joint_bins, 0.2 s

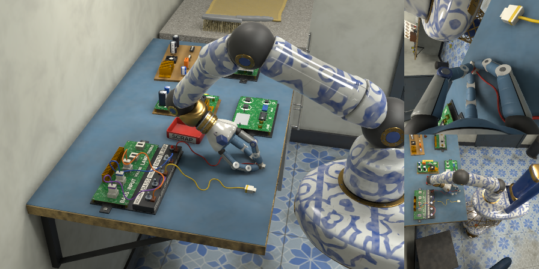R joints -7 57 -27 92 10 92 -20, 342 -84 18, -84 9 -54, 54 -6 -84, 10, tips 0 -5 145, 15 7 147, -15 7 147. Torso joints 532. Base. Camera 234 990 830, 19 -80 -56, -97 -23 1

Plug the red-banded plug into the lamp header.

128 128 128 128 128 128 128 0 128 128 128 128 128 128 128 128 128 128 128 128 128
